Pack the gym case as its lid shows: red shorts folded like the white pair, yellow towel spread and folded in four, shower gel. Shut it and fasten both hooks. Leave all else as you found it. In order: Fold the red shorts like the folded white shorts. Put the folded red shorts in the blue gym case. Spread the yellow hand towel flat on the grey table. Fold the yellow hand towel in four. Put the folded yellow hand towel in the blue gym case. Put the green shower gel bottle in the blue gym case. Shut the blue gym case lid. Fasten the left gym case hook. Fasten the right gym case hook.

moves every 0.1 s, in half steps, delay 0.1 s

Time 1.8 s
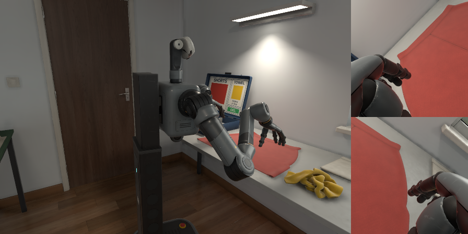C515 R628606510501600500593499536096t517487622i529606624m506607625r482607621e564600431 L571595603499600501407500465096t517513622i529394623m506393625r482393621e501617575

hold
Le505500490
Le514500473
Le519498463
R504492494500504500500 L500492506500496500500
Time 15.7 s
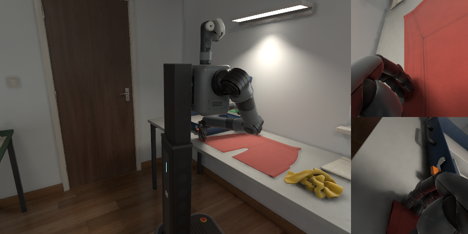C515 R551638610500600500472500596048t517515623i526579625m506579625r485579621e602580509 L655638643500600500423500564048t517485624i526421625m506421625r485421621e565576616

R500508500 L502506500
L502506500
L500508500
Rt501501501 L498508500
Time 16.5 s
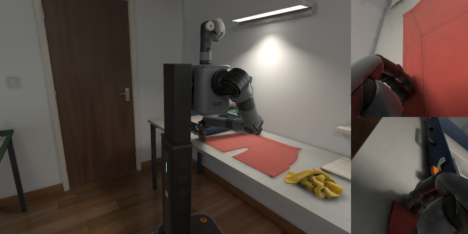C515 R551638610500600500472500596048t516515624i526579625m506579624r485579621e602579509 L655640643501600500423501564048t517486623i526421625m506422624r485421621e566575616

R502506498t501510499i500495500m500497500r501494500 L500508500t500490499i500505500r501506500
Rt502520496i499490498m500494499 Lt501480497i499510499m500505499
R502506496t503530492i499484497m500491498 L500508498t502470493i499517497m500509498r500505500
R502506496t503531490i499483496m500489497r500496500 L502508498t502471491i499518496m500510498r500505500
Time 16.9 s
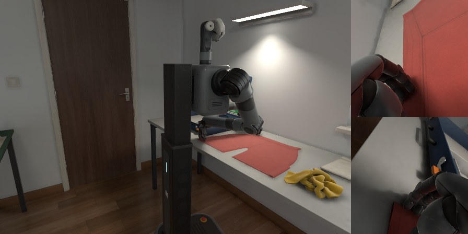C515 R551638610500600500472500596033t517525623i526572624m506576624r485574621e602580508 L656640643501600500423501564032t517474622i526426624m506425624r485426621e566575616

R500506496t502521493i499487497m500490498r501494500 L502508498t502479493i499516497m500510499r501506500
R500504496t501510497i499491498m500492499r501493500 L502506498t501492498m500507500r501507500
R502504494t500501501i500495500m500495501r501493500 L502506498t500499501i500506499r501507500
Rt500499502i500496500m500497501r501494500 L502508498t500500501i500505499r501506500
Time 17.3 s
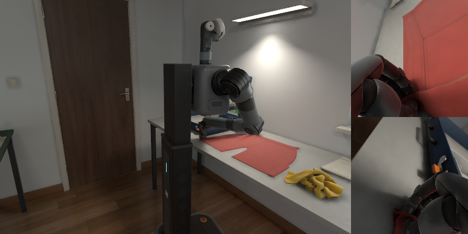C515 R552639609500600500472500596000t519546616i525561622m506566622r485569621e602580507 L656640642501600500423501564004t519456618i525437623m506434623r486432621e566575616

R502506496t500496503i500497500m500498501r500494500 L504508498t499502502i500503500m500502501r500505500
R502508494i500497500m500498500r500495500 L504508498t500500501i500503500m500502500
R503508492t500497502i500498500m500499501r500496500 L504508496i500503500m500502500r500503500
R505508492t500500501i500498500m500498501r500497499 L504508496t501493498i500505499m500503500r500503500
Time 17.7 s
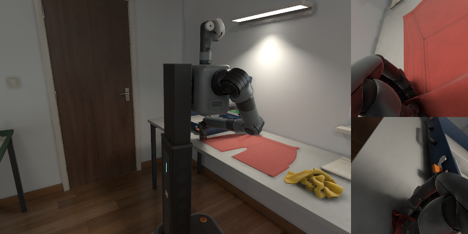C515 R552638608500600501472499596001t518543619i525559622m506562622r486562621e603580506 L657640642501600500423501564005t518460620i525440623m506437623r486438621e567575616

R505508492t501508498i499493499m500496500r500497499 L504508496t501488496i499508498m500505500
R504508494t501512495i499491497m500495499 L504508496t502483493i499510497m500506499
R504508494t502517492i499487495m500493498r500497500 L504508496t503480491i499513496m500507498r500501500
R505508492t502518492i499486495m500493498r500496500 L504510496t503478490i499514495m500507497r500502500
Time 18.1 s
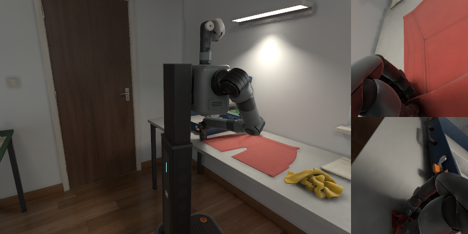C515 R552638607500600501471499596000t518544620i525559623m506560623r486560621e603580506 L658640641501600500423501564003t518460621i525441623m506440623r486441621e567575615

R505508492t503518491 L504508496
R505508492t503518491i499485495m500493498 L504508496t503477490i499514494m500508497r500502500
Rt503519490r500497500 Li499515494r500502500
R504508494i499484494 L504508498
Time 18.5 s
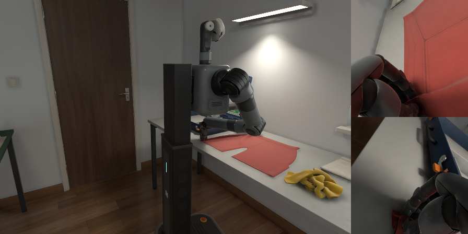C515 R552638606500600501471499596000t518545620i525558624m506559623r487557621e604580505 L658640640501600500423501564002t517459621i525441624m506440623r487443621e568574615

R505508492t503520490m500492497 L504508498t503477489i499516494m500509497
Rr500498499 L504508498r500501500
Rr500498499
Rt503521490i499484493m500492497 Lt503476489r500501500
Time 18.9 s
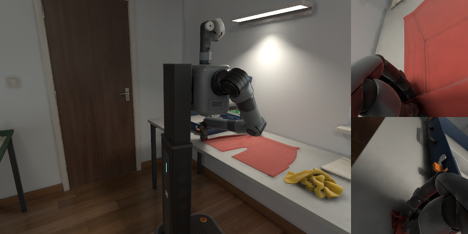C515 R552638605500600501471499596000t518544620i524558624m506558623r487556621e604581504 L659640640501600500423501564002t517459621i525441624m506441624r487445621e569574615

hold
Rr500498500 Li499517493
Lm500509496r500501500
Ri499483493
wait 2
Rr500498499
Le495498508
Le491498515
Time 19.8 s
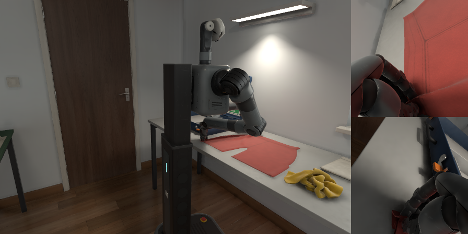C515 R552638605500600501471499596000t518545620i524558624m506558624r487555622e604581504 L659640640501600500423501564002t517459621i525441624m506441624r487446621e569574615

L500508500e491496515
Re519480514 Le495496510
Re540458531
Re545446540
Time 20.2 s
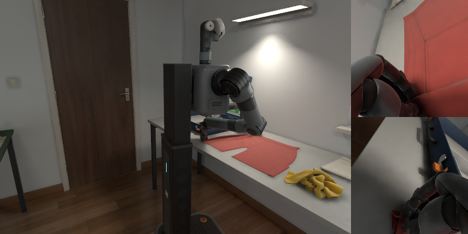C515 R552638605500600501471499596000t518545620i524558624m506558624r487555621e608576507 L659640640501600500423501564002t517459621i525441624m506441624r487446621e567573618

R502508498e539442541
Rm500491496e533438543
Re526438546
Re518438546
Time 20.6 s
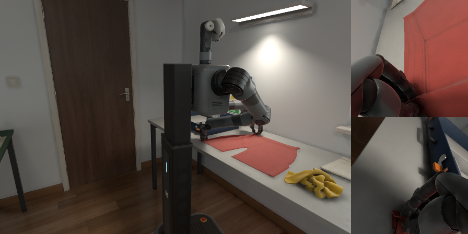C515 R553638605500600501472499596000t518545620i524558624m506558624r487555621e616563516 L659640640501600500423501564002t517459621i525441624m506441624r487446621e567573618

Re512438545
R500508500e504438547
Rt503521489e498440544
Re495444540
